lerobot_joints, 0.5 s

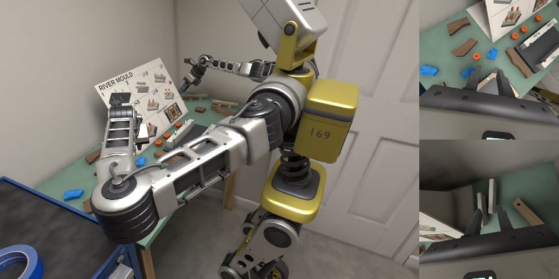R joints 60 43 -48 51 -103 57 -11, 659 -388 80, 57 23 -79, 16 -97 -17, 32. L joints 73 73 -77 121 -98 54 3, 448 213 147, 41 -42 -81, -71 -70 0, 35. Torso joints 454. Base. Camera -71 671 614, 39 -74 -55, -88 -48 2
{"right_j1.pos": 60.3, "right_j2.pos": 43.3, "right_j3.pos": -48.1, "right_j4.pos": 51.0, "right_j5.pos": -102.9, "right_j6.pos": 57.3, "right_j7.pos": -11.0, "right_grip.pos": 29, "left_j1.pos": 73.1, "left_j2.pos": 72.6, "left_j3.pos": -77.4, "left_j4.pos": 121.1, "left_j5.pos": -98.1, "left_j6.pos": 53.6, "left_j7.pos": 3.5, "left_grip.pos": 31, "t1.pos": 453.9, "forward.pos": 0.0, "left.pos": 0.0, "turn_left.pos": 0.0}

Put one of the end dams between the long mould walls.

{"right_j1.pos": 67.0, "right_j2.pos": 31.5, "right_j3.pos": -50.7, "right_j4.pos": 32.6, "right_j5.pos": -110.4, "right_j6.pos": 49.8, "right_j7.pos": -1.9, "right_grip.pos": 29, "left_j1.pos": 73.0, "left_j2.pos": 72.6, "left_j3.pos": -77.4, "left_j4.pos": 121.1, "left_j5.pos": -98.1, "left_j6.pos": 53.6, "left_j7.pos": 3.4, "left_grip.pos": 31, "t1.pos": 454.0, "forward.pos": 0.0, "left.pos": 0.0, "turn_left.pos": 0.0}
